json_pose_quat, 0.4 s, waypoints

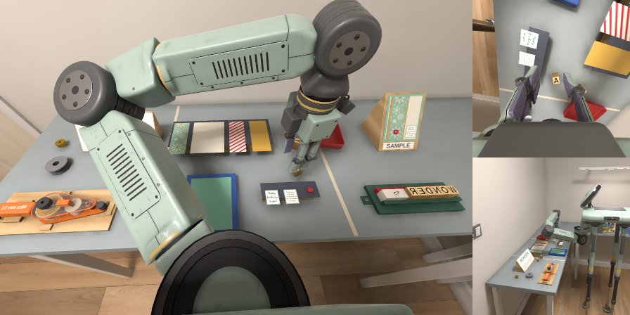R 495 -151 122, 3 0 -100, 97 24 2, 44. Base. Head -3 52. Camera 232 -4 461, 61 -3 -79, -5 -100 0
{"arm": {"position": [0.495, -0.151, 0.122], "rotation": [0.011, 0.615, 0.788, 0.007], "gripper": 0.044}, "base": [0.000, 0.000, 0.000], "head": [-0.053, 0.907]}

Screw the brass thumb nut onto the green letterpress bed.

{"arm": {"position": [0.530, -0.012, 0.124], "rotation": [0.008, 0.550, 0.835, 0.013]}, "head": [-0.055, 0.905]}
